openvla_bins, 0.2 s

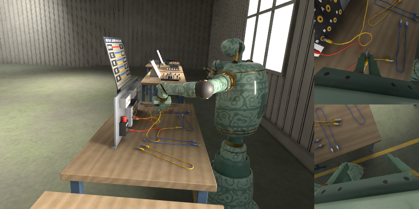R 436 -168 2020, -43 84 32, 20 -26 94, 110. L 18 40 1472, -10 63 77, 99 0 14, 13. Base. Camera 1429, 4 -96 -27

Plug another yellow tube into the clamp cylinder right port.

128 128 128 128 128 128 255 118 121 118 129 99 120 0 128 128 128
